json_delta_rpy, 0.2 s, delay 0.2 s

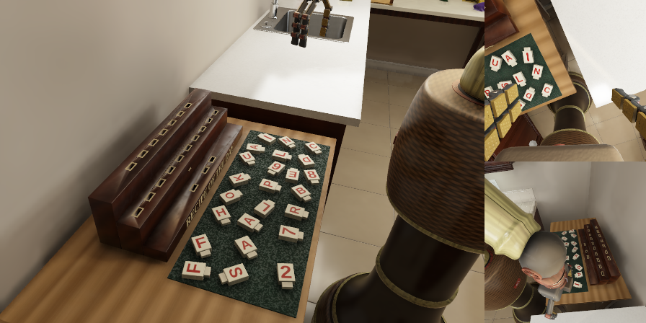R 526 -29 303, -2 2 -100, -6 -100 -2, 130. Camera 76 970 645, 45 -67 -60, -81 -59 5

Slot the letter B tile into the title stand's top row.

{"arm": {"position": {"x": -23.1, "y": 40.5, "z": -25.4}, "rotation": {"roll": 1.6, "pitch": 2.2, "yaw": -3.2}, "grip": 0.58}}
